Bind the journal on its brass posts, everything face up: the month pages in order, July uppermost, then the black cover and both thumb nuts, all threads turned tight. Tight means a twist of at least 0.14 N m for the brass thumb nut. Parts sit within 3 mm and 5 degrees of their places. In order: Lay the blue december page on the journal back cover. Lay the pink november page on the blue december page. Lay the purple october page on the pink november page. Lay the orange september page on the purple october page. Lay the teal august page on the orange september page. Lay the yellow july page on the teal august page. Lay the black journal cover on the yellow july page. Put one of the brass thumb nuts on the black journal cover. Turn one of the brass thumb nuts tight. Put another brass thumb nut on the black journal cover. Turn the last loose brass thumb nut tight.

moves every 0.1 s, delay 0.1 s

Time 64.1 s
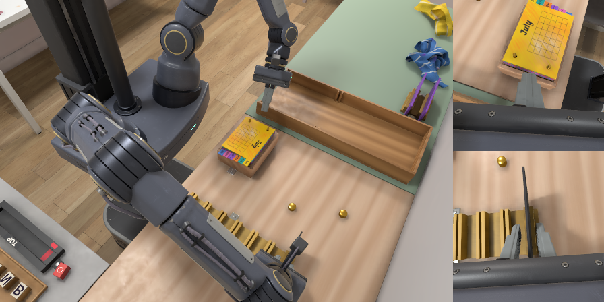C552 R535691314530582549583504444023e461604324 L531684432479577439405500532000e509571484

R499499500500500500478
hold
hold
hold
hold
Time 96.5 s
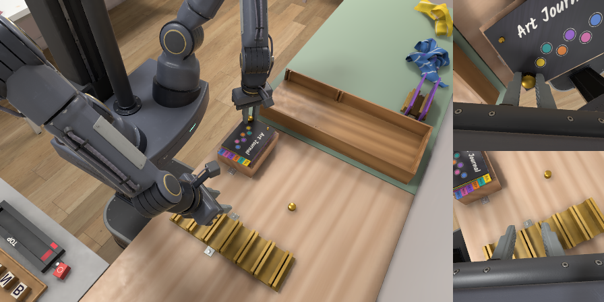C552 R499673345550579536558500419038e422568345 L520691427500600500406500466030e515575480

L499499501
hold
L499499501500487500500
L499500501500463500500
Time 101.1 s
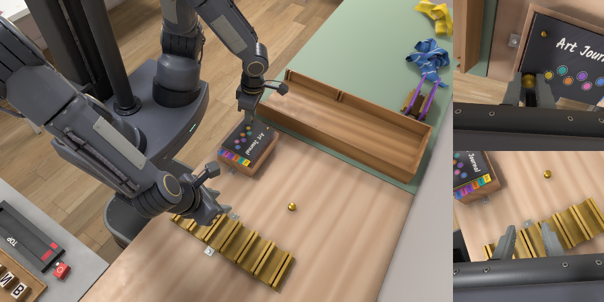C552 R499673345550579536558500419038e422568345 L519691427500600500462500408020e473569429

L500500501500553500500
L500500501500553500500
L500500501500552500500
L500500501500552500500
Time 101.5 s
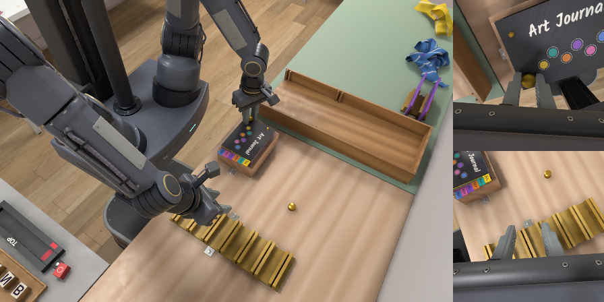C552 R499673345550579536558500419038e422568345 L519691427500600500410500456020e479566438

L500500501500553500500
L500500501500552500500
L500500501500553500500
L500500501500553500500
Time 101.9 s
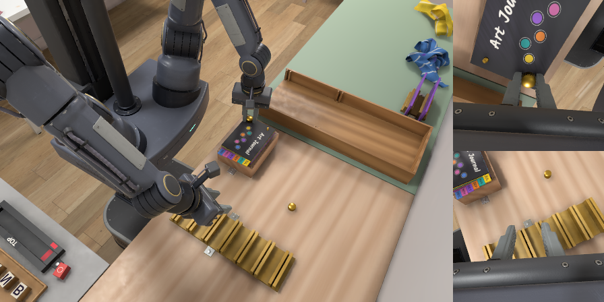C552 R499673345550579536558500419038e422568345 L520691427500600500405500532020e485564446

L500500501500553500500
L500500501500552500500
L500500501500552500500
L500500500500552500500
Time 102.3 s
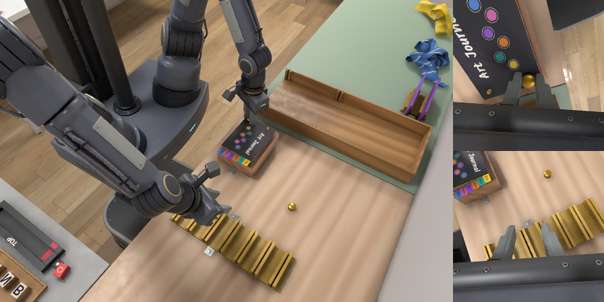C552 R499673345550579536558500419038e422568345 L520691427500600500457500590020e491564453

L499500500500552500500
L499500500500553500500
L499500501500552500500
L499500501500552500500
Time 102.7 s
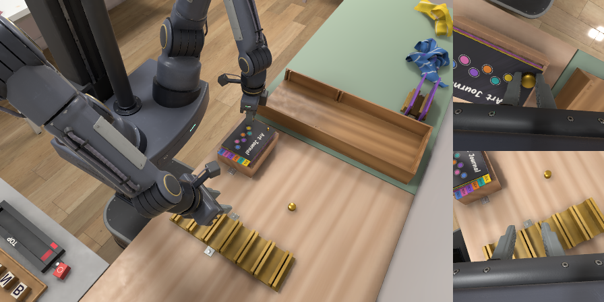C552 R499673345550579536558500419038e422568345 L520691427501600500542500591020e497565461

L499500501500554500500
L499500501500553500500
L499500501500553500500
L499500501500554500500
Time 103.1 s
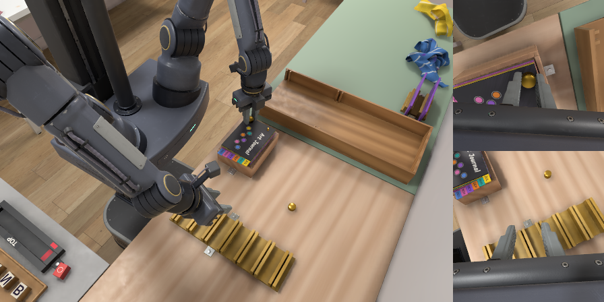C552 R499673345550579536558500419038e422568345 L520691427501600500590500543020e501566465

L498500501501553500500
L498500501500551500500
L498500501500540500500
L499500501500526500500
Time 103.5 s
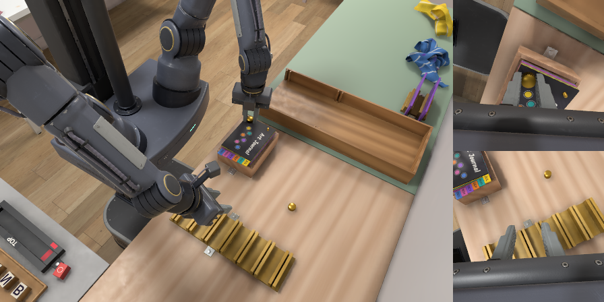C552 R499673345550579536558500419038e422568345 L520691427501600499592499460020e505567469

L498500501500520500500
L498500501500518500500
L498500501501518501500
L498500501501518501500
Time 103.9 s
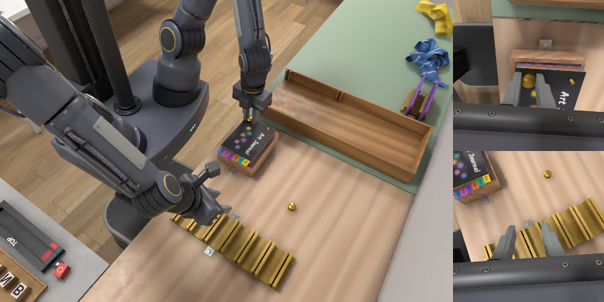C552 R499673345550579536558500419038e422568345 L520691427501600499578499438020e505568470

L498500501500519500500
L498500501500519500500
L498500501500519500500
L498500501501519501500
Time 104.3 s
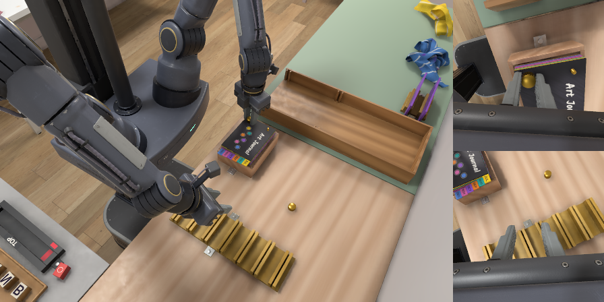C552 R499673345550579536558500419038e422568345 L520691427501600499560499420020e507568472

L498500501501519501500
L498500501500517500500
L498500501500511500500
hold
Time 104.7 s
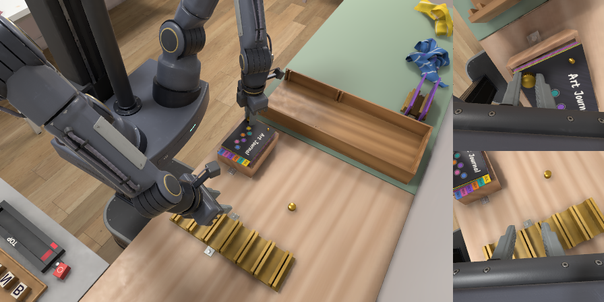C552 R499673345550579536558500419038e422568345 L520691427500600499538499407020e508569473

hold
L498500502500502500513
hold
hold
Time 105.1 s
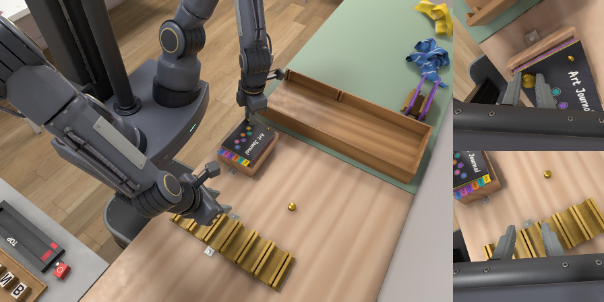C552 R499673345550579536558500419038e422568345 L520691427500600499534499406020e508569473

hold
L499499500
R499498500 L500493500
R499496501 L500487501500499500500
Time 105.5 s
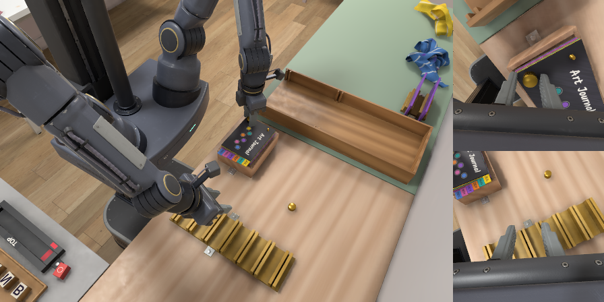C552 R499673345550579536558500419038e422568345 L520691427500600499533499406033e507569474

R500493501498498499500 L504480506500496500500
R502493502496496498500 L511476514500492500500
R505495502491490495500 L521476525500486500500
R508498503485483492500 L528480534500480501500
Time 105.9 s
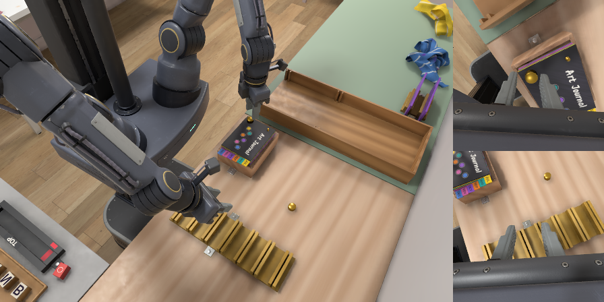C552 R499671345550579535561497421038e420567346 L522683430500600499539499408033e502567480

R512501504477475489500 L534482540500476500500
R515503506471468488500 L536484542500474500500
R517505506467463487500 L537484544501474500500
R518506506465460488500 L536483544501474500500
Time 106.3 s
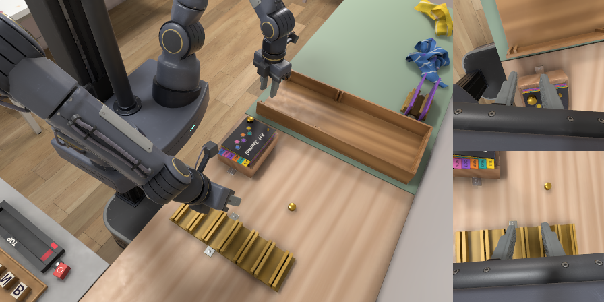C552 R504671347551582527581465453038e422567346 L536675446500600499567499426033e494565488

R517506505465459489500 L535483542500475500500
R518506506464459491500 L535484542500475500500
R518506505464459493500 L530487536501479500500
R518506506465458495500 L525489530501483499500
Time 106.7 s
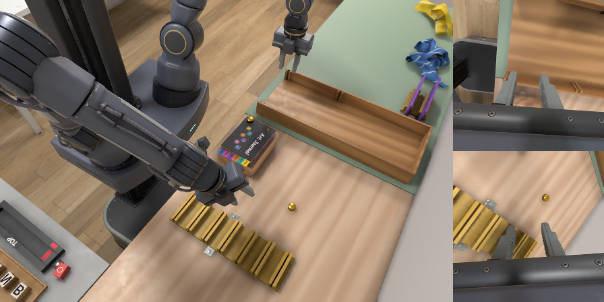C552 R514675350552585512575448540038e430568347 L554667467500600499592500461033e493566490

R518506505464458497500 L517492521501488499500
R518506506463458498500 L510495513500492500500
R518505506464457501500 L504497506500496500500
R518505505464457503500
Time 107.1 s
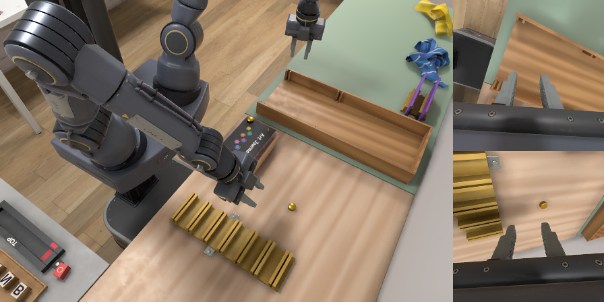C552 R521677352552586500536478591038e439568354 L561665474500600499597500476033e495566490

R518506504464457504500
R517506505464458506500
R517505505464458509500
R517505505465459510500
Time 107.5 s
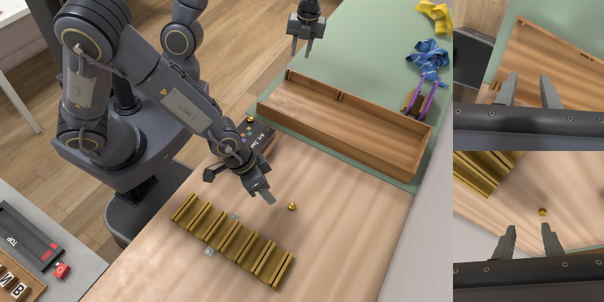C552 R529680354550586487471531591038e451569367 L561664475500600500597500477033e495566490

R517506505465459512500
R518505506465458514500
R518504505467459516500
R517505505467459518500
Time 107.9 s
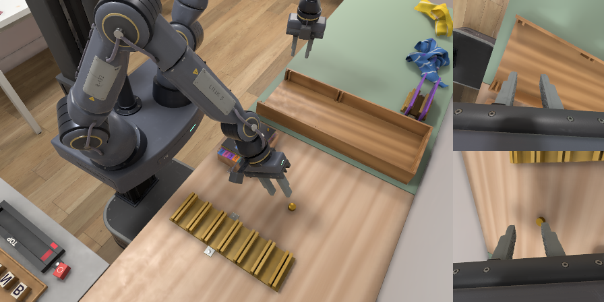C552 R537683356547584472422554531038e461572378 L561664475500600500597500477033e495566490

R517506504467460519500
R517507506468462520500
R513511505473469518500
R510516503479474515500
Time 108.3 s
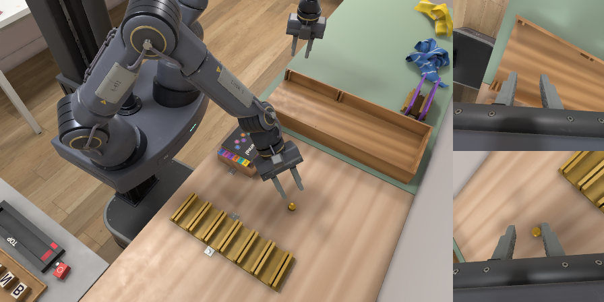C552 R545685359544580459413526459038e469579380 L561664475500600500597500477033e495566490

R506522501488484510500
R503527501493492505500
R500522501497497501500
R499514501
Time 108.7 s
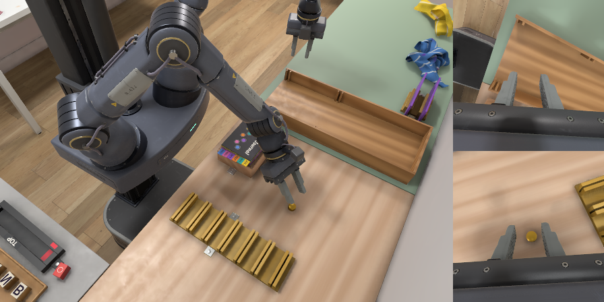C552 R549695360542577453425500434038e477586385 L561664475500600500597500477033e495566490

R498506500
hold
hold
hold
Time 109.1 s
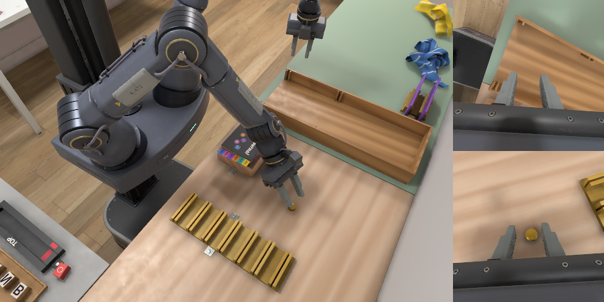C552 R549699360543577453426500433038e479589387 L561664475500600500597500477033e495566490

hold
R499499499
R499499498 L498499499
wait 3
R498505499
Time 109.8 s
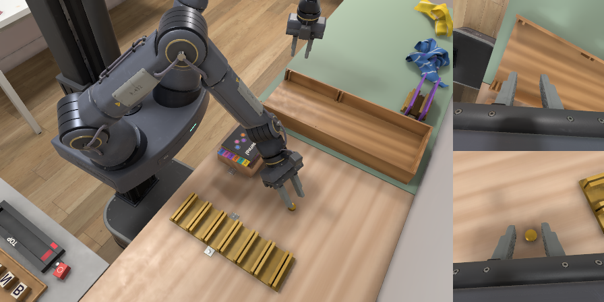C552 R549699359543577453426500433038e479589387 L561664475500600500597500477033e495566490

R497511499
R497515499
R498516499e509512508
R499513499e507510507
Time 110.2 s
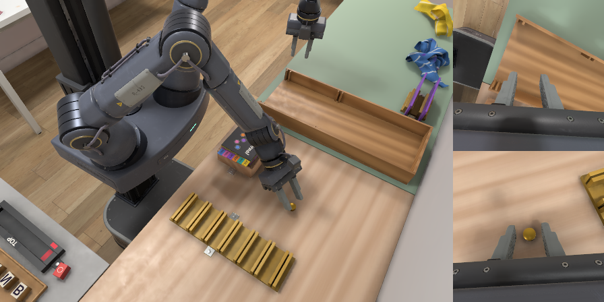C552 R548703359543577453426500433038e481592388 L561664475500600500597500477033e495566490

R499508499e504507504
Re502503501
R499500500
L499499499
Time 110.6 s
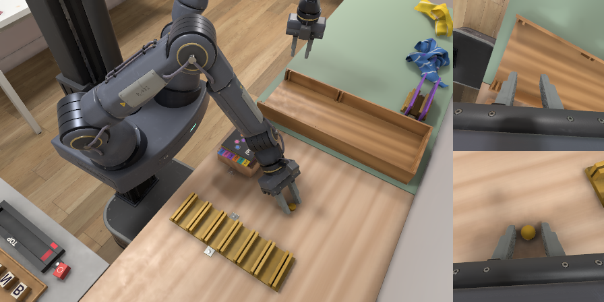C552 R548707359543577453426500433038e483595390 L561664475500600500597500477033e495566490

R499500500500500500462
hold
hold
hold
hold
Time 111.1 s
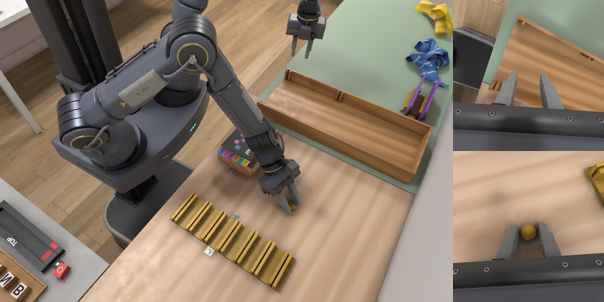C552 R549707359543577453426500433024e484595390 L561664475500600500597500477033e495566490

hold
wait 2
R498491500
R498481502500499500500
R498466508500496500500
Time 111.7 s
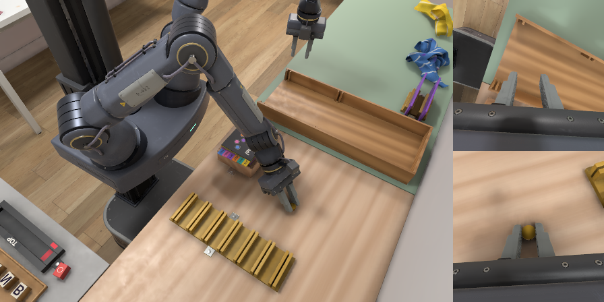C552 R548706359543577453426500433020e483594390 L561665475500600500597500477033e495566490

R496455515500493500500
R495454525500490500500
R493463534500488500500
R492473545500487500500 L499499500
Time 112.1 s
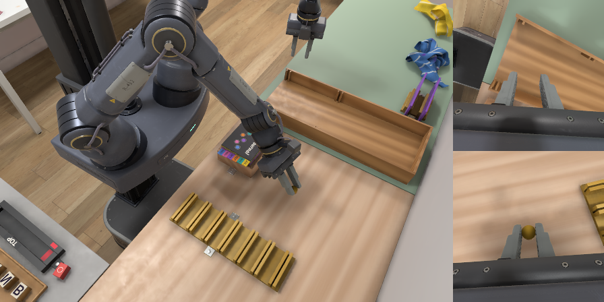C552 R547690366547577457433500426020e473582386 L561664475500600500597500477033e495566490

R490484552500487500500
R489492557500488500500
R488497560500488500500
R488501560500488500500
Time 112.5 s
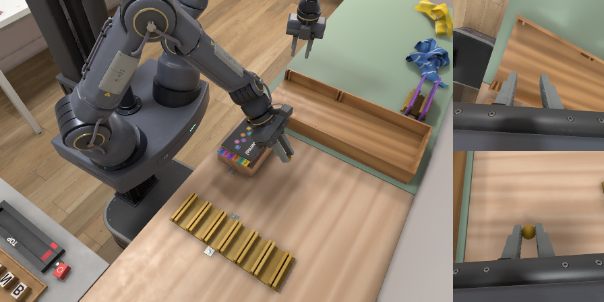C552 R544681387554577467448500414020e465575391 L561664475500600500597500477033e495566490

R489503552500490500500
R491506542501493500500
R493508531501496500500
R495507519
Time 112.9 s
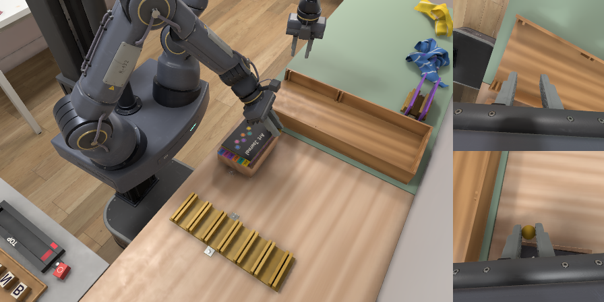C552 R540683410558577475461499408020e463576401 L561664475500600500597500477033e495566490

R497504510
R498501504
hold
hold
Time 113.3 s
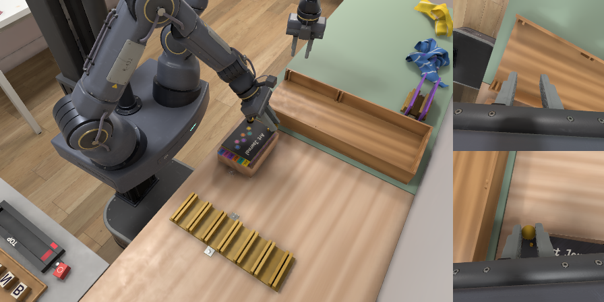C552 R539685416559577476463500407020e464578404 L561664475500600500597500477033e495566490

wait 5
R497499500
R495500500
R494500501
R494499501
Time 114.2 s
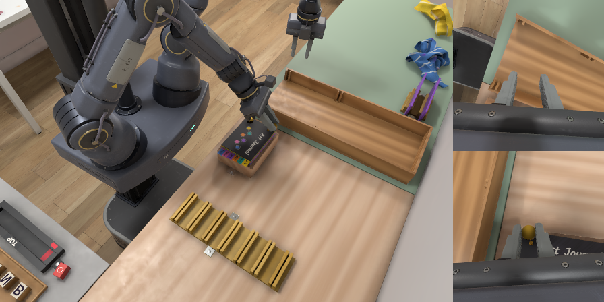C552 R538685416559577476463500407020e463577405 L561664475500600500597500477033e495566490

R494499501
R494500501
R494500501
R495500500
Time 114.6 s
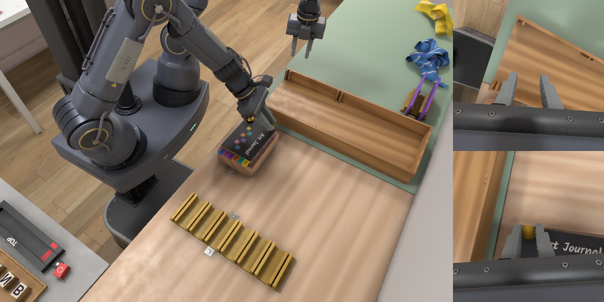C552 R536686417559577476463500407020e462577405 L561664475500600500597500477033e495566490

R496501500
R497503500
R498504500
R498504500
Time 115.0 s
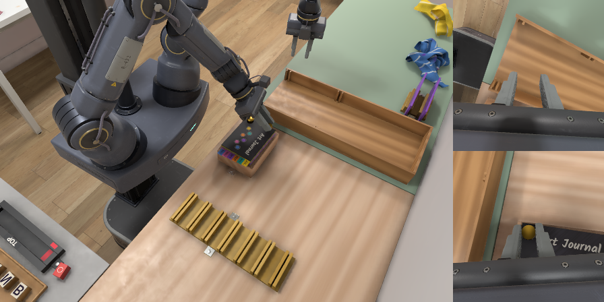C552 R534686417559577476463500407020e462577406 L561664475500600500597500477033e495566490

R498504500
R499504500
R499503499
R499502499e500502505
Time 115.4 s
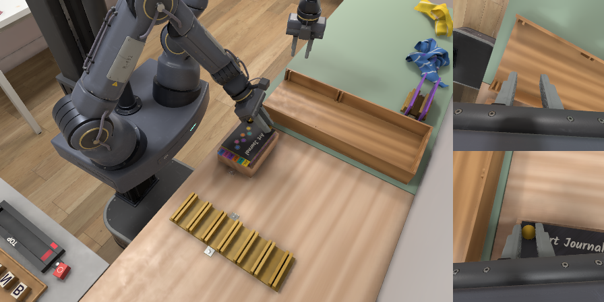C552 R534689417559577476463500407020e463578407 L561664475500600500597500477033e495566490

hold
hold
R499500499500500500511
R499499499500499501500
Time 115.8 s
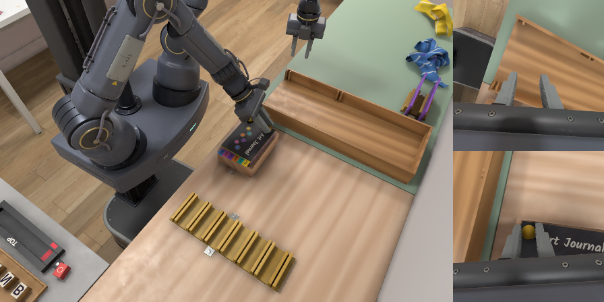C552 R534689417559577476463500407020e462578408 L561664475500600500597500477033e495566490

R499498499498493508500
R499498499495486515500
R498499500494479522500e526507439
R498501501495473526500e535520424
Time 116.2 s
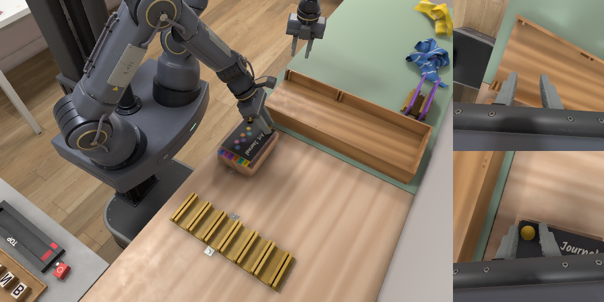C552 R534688417550584480477490403031e465578401 L561664475500600500597500477033e495566490

R498501500497468528500e537535421
R497501501499464529500e537551428
R497501500502464528500e533557443
R498502499504471521500
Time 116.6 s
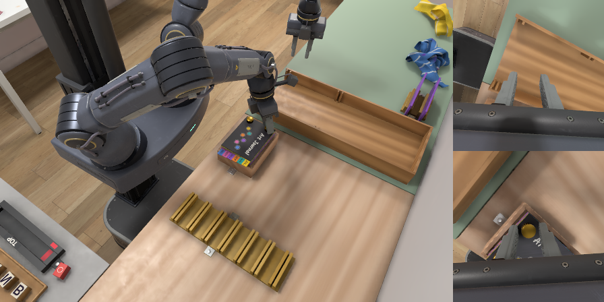C552 R534689417512599495536491407031e483598364 L561664475500600500597500477033e495566490

R498502500504480513469
R498501501502490506500
hold
hold
